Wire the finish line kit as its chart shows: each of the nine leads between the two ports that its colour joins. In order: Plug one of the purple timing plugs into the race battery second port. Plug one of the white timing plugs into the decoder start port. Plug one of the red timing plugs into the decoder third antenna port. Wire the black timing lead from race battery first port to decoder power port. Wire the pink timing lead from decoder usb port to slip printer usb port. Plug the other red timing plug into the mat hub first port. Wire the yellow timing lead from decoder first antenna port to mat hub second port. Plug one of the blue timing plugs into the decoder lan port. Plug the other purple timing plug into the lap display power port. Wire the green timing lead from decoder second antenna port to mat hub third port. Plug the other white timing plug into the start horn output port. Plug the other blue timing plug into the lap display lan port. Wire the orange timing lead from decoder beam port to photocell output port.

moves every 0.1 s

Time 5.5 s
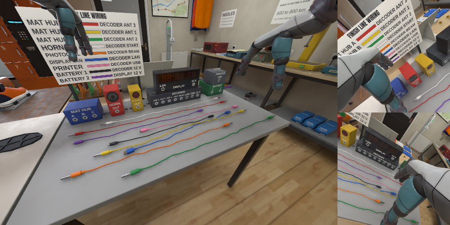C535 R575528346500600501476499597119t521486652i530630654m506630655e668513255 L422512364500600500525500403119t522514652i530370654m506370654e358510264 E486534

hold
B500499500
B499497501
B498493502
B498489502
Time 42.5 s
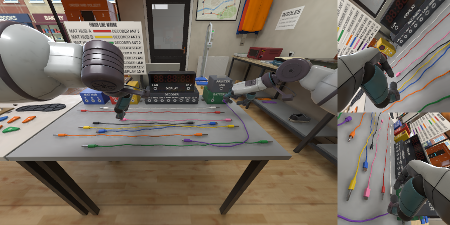C533 R589571386510589544408491538007t524539633i526578635m509554593e662545258 L449564351470595508502509400006t524460633i526423635m509446593e357508282 E500533

R493506484497506501500 L444496507500500499500e462523456
R493507485498505502500 L445496508501501499500e467519455
R493508485498505502500 L444496507501501499500e470518454
R495510487498505501500 L444497506
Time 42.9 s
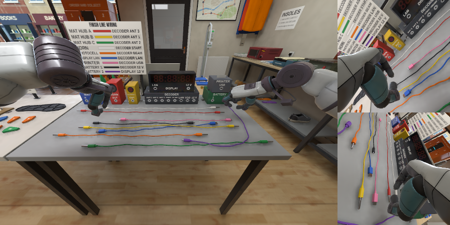C533 R586574379511591540412491546007t524539633i526578635m509554593e664545254 L425562354471595509501510400006t524460633i526423635m509446593e342517263 E500533

R495511489498505501500 L444498506500501499500
R495510491498504501500 L444499507e480525461
R496509492498504501500 L444498507500500499500
R497509492499503500500 L444498507501500499500
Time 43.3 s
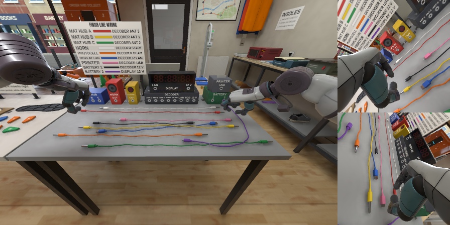C533 R584578375513592537415491552007t524539633i526578635m509554593e665545252 L402561357473596509500509400006t524460633i526423635m509446593e334526246 E500533

R499509493499503500500 L446498507501501499500
R499507494 L452499505
R499506496 L460499504
R499506497 L470499504
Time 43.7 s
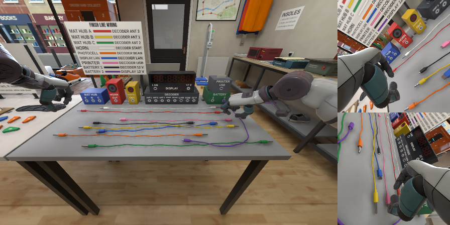C533 R584582372514592536417491555007t524539633i526578635m509554593e665546250 L381561359474596510499510400006t524460633i526423635m509446593e330532235 E500533

R499505497 L480500503
L490501501500500500500
hold
hold
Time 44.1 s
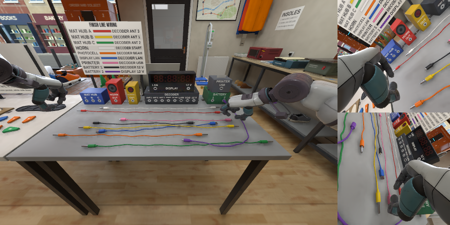C533 R584583372514592536417491554007t524539633i526578635m509554593e665546249 L376561360474596510499510400006t524460633i526423635m509446593e329533233 E500533

hold
hold
R499492507
R499483515500502500500e495494514
